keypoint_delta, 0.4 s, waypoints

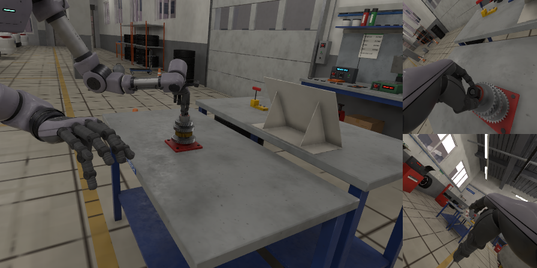R -152 225 405, 59 70 -40, 62 -71 -33, 96, tips 15 -12 123, 26 105 124, 5 106 125, -16 106 122, -40 102 103. L -59 316 1159, 0 100 0, -13 0 -99, 17, tips 15 -23 124, 22 -67 126, 5 -44 74, -11 -40 66, -27 -37 60. Base. Camera 484, 2 34 94, 100 -7 0

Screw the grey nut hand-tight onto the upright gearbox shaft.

R500500500 L502500502492500521508500480t501485497i499514496m500500498r500500498l500500498 B500500500
